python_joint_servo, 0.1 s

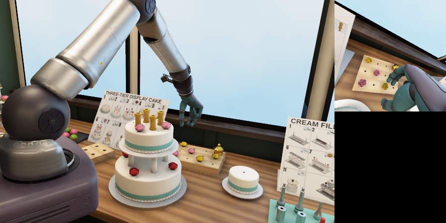R joints -15 48 9 75 -23 32 30, 649 225 1014, -18 -2 -98, 97 13 -18, 40, tips 15 20 124, 23 74 126, 7 74 125, -10 40 66, -21 39 60. Torso joints 783. Base. Camera -14 -501 1343, 59 76 -28, 80 -60 4
arm.servo_j([-0.268, 0.845, 0.161, 1.316, -0.410, 0.563, 0.517])
arm.gripper.move(0.040)
arm.move_thumb(0.015, 0.020, 0.124)
arm.move_index(0.023, 0.074, 0.126)
arm.move_middle(0.007, 0.074, 0.125)
arm.move_ring(-0.010, 0.040, 0.066)
arm.move_little(-0.021, 0.039, 0.060)
torso.move(0.783)
base.move(0.000, 0.000, 0.000)

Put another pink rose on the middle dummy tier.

arm.servo_j([-0.194, 0.984, 0.268, 1.216, -0.437, 0.474, 0.296])
arm.move_middle(0.007, 0.075, 0.125)
